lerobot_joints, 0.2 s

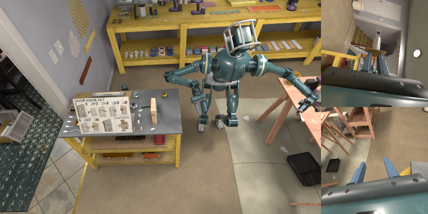R joints 34 70 -23 133 -116 64 27, 463 -238 163, 69 34 -64, 43 -90 -1, 50. L joints -37 59 41 87 -24 68 -1, 389 484 133, 70 -71 0, 0 1 100, 15. Torso joints 321. Base. Camera 1307 -388 1258, -61 -12 -78, -12 99 -6
{"right_j1.pos": 33.9, "right_j2.pos": 70.1, "right_j3.pos": -22.9, "right_j4.pos": 132.7, "right_j5.pos": -115.5, "right_j6.pos": 64.2, "right_j7.pos": 27.3, "right_grip.pos": 46, "left_j1.pos": -36.8, "left_j2.pos": 58.7, "left_j3.pos": 40.9, "left_j4.pos": 87.3, "left_j5.pos": -23.8, "left_j6.pos": 67.8, "left_j7.pos": -1.1, "left_grip.pos": 14, "t1.pos": 321.4, "forward.pos": 0.0, "left.pos": 0.0, "turn_left.pos": 0.0}

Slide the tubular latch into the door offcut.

{"right_j1.pos": 33.8, "right_j2.pos": 70.1, "right_j3.pos": -22.9, "right_j4.pos": 132.5, "right_j5.pos": -115.5, "right_j6.pos": 64.1, "right_j7.pos": 27.1, "right_grip.pos": 46, "left_j1.pos": -36.8, "left_j2.pos": 58.7, "left_j3.pos": 41.0, "left_j4.pos": 87.5, "left_j5.pos": -23.8, "left_j6.pos": 67.6, "left_j7.pos": -1.1, "left_grip.pos": 0, "t1.pos": 321.4, "forward.pos": 57.1, "left.pos": 23.0, "turn_left.pos": -5.8}
